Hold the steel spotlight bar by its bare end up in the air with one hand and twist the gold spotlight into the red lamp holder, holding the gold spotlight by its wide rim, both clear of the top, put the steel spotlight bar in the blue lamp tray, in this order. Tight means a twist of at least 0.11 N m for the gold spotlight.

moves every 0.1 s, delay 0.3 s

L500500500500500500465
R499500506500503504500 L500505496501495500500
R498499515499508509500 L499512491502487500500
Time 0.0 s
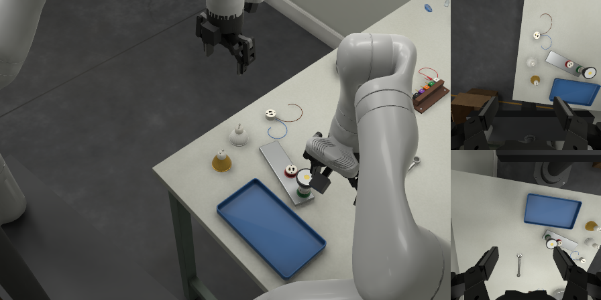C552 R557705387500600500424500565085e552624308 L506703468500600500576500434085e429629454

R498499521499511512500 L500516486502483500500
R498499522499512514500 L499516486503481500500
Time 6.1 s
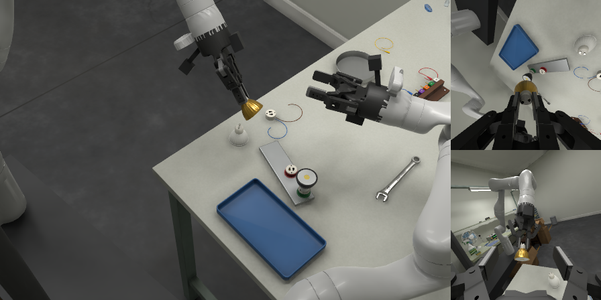C552 R551699450407490534528538588085e594696351 L516712453546571446514554583020e415624463

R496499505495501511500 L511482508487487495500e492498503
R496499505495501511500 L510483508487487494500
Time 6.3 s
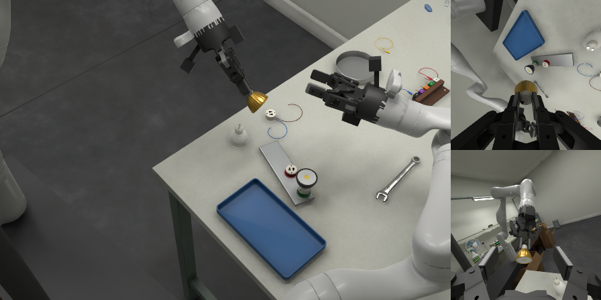C552 R550698452408483535525543586085e594699351 L518708455554564445507562578020e412624465

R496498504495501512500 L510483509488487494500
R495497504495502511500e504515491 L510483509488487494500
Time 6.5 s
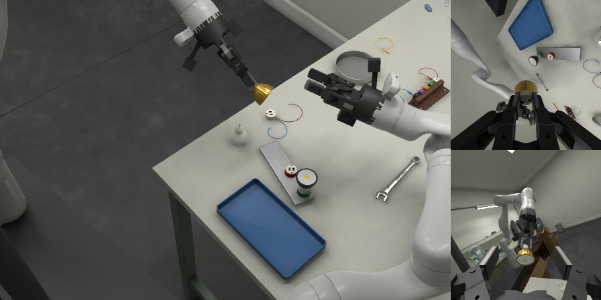C552 R549698453410476536521549585080e595702351 L520704456562556445503569573020e410623466

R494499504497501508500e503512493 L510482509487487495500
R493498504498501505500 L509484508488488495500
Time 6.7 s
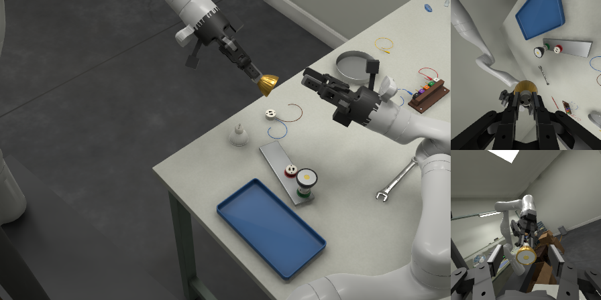C552 R548698454412470538517554583072e595705350 L523700458570548446499576565020e408623467

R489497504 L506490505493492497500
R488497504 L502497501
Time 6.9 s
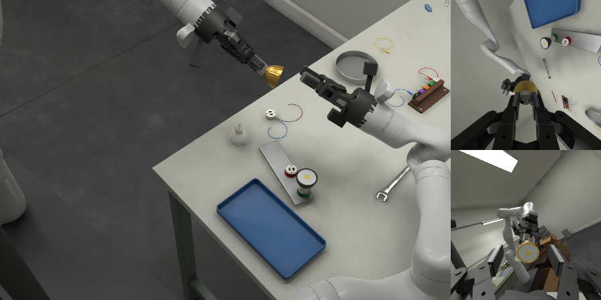C552 R547697455416464540513558580072e596708348 L525696460577540450496581558020e406622467

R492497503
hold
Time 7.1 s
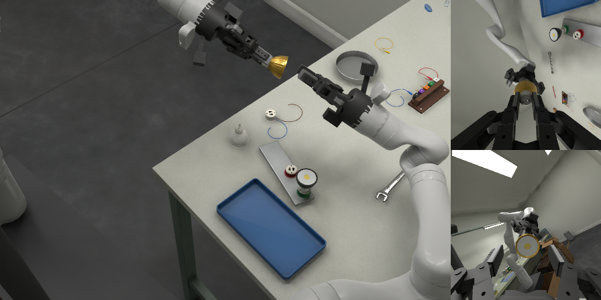C552 R545697456417461541511560579072e596710348 L527693462582533454493587549020e404622468

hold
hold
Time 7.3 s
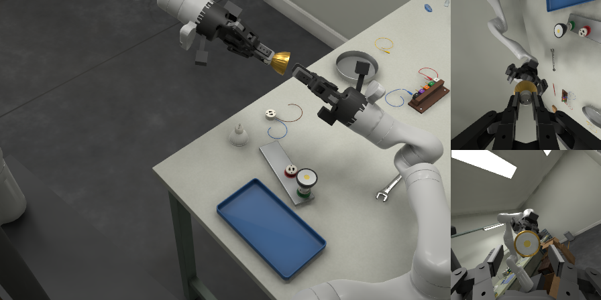C552 R543696457418461541511560579072e596709348 L528692462584531455493588547020e404622468

R492498504501495498500
R485496508501490496460
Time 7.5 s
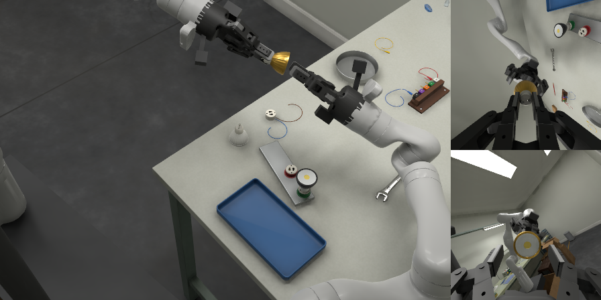C552 R542696457418461541511560579072e596709348 L527692462584531455493588548020e404622468

R486496507500492497460
R496499503500497499460
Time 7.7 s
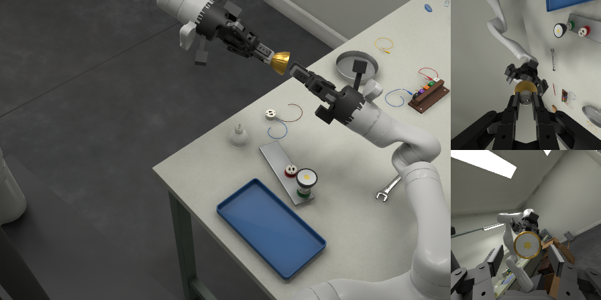C552 R542696457417461541511560579072e596709348 L527692462584531455493588548020e404622468

hold
R497500501500499500460 L499500500500500499500
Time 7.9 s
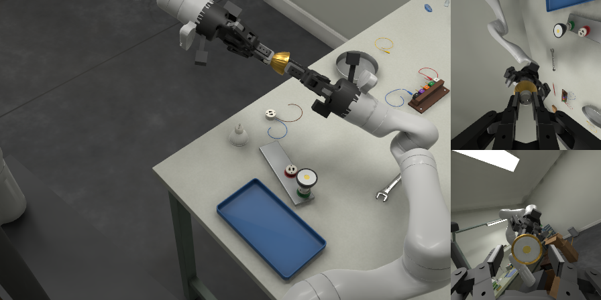C552 R538695459413464534506559580072e594708355 L527692462584531455493588548020e404622468

R500500500500500500460
R500500500500500500490
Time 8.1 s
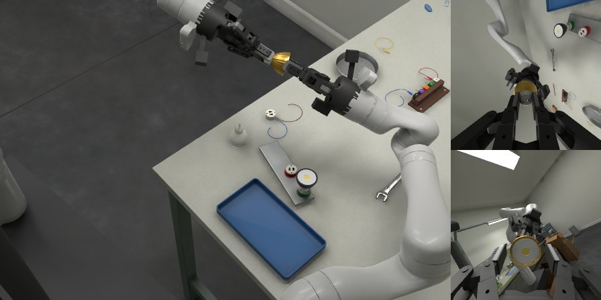C552 R538695459413464533506559580057e593707357 L528692462584531455493588548020e404622468

R500500500500500500490
R500500500500500500490
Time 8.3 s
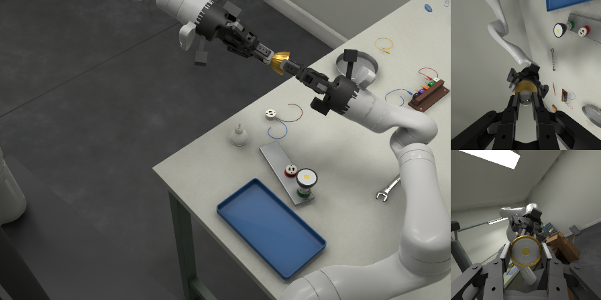C552 R538695459412464533506559580048e593707358 L527692462584531455493588548020e404622468

hold
hold
L500500500500500500516
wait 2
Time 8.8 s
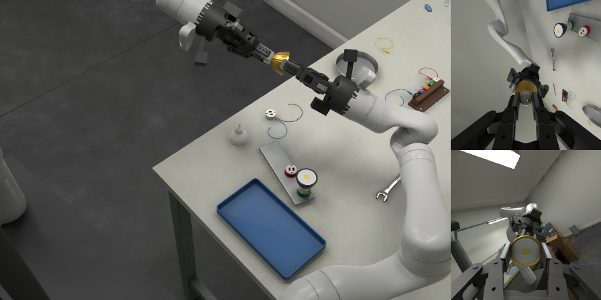C552 R538695459412464533506559580048e593707358 L527692462584531455493588548020e404622468

hold
hold
hold
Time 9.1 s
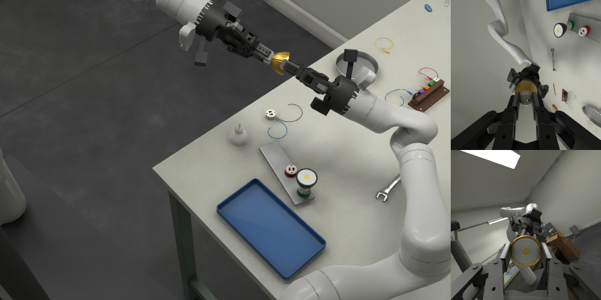C552 R538695459412464533506559580048e593707358 L527692462584531455493588548020e404622468

R505500498500500498500 L494501502499499502500
R512503494501499495500 L484501504499497504500
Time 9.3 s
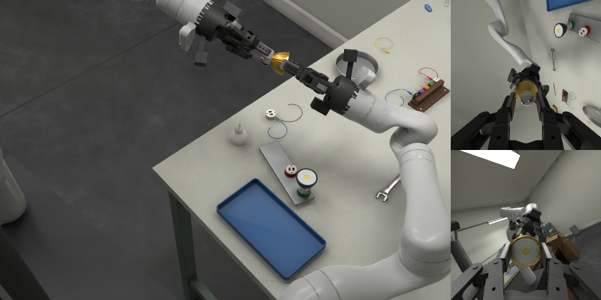C552 R538695459412464533506559580048e593707358 L527692462584531455493588548037e404622468

R516504490501498490500 L481506505498494507500
R513505487501496486500 L488517503496492512500
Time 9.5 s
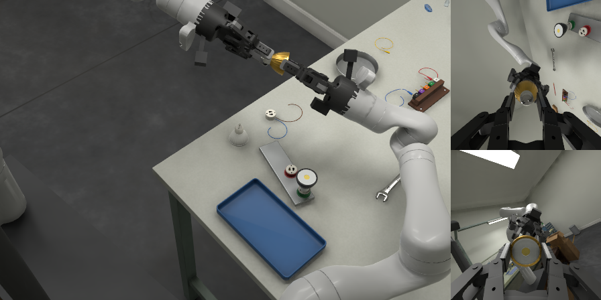C552 R538695459412464533506559580048e593707358 L527692462584531455493588548037e404622468

R509504485502495484500 L497525501495490515540
R506505483502495483500 L502525500496489515540
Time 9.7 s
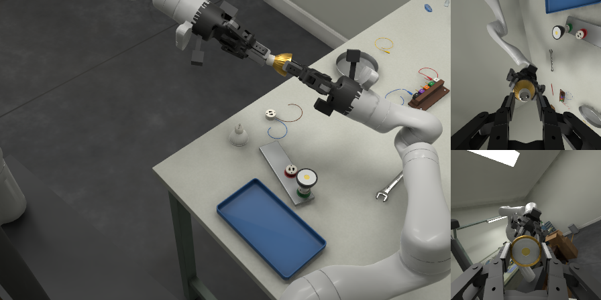C552 R540695458411467532508559581048e593706358 L524692463584533457490588547037e401620466

R504505482501495483500 L505525499496490515540e511497483
R503504482501495484500 L506524499496490515540e517499479
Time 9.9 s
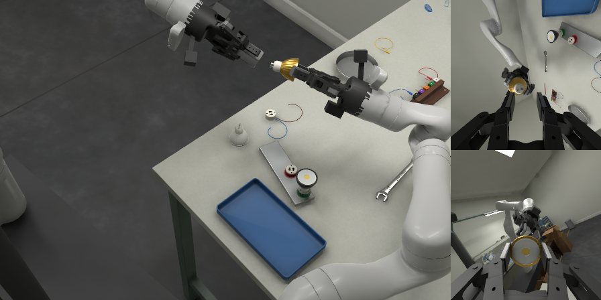C552 R543696455408476530512557581048e592702358 L521696464583538461480588543037e400618463

R503504483501496485500 L507523500497490514535e519499476
R502503483502496485500 L507521498497490513500e520501476
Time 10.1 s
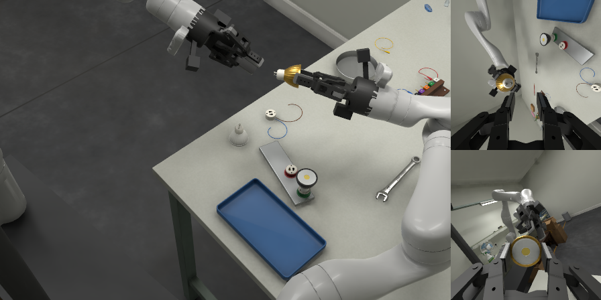C552 R545698452404487526516554583048e591697359 L522701464582546466467586538036e401617460

R502503483502496485500 L507521499497490513500e521502476
R501504484501496486500 L506521499497491513500e523504476
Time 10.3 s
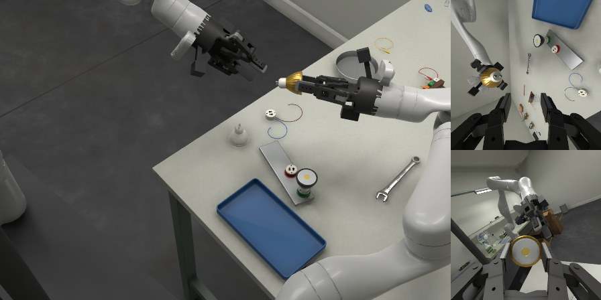C552 R546699448403499523519551584048e591692358 L523707464578554470455583532056e405617456

R502504484501496486500 L506520499497491513500e525507476
R502503484501496486500 L506521499497491513500e527509475
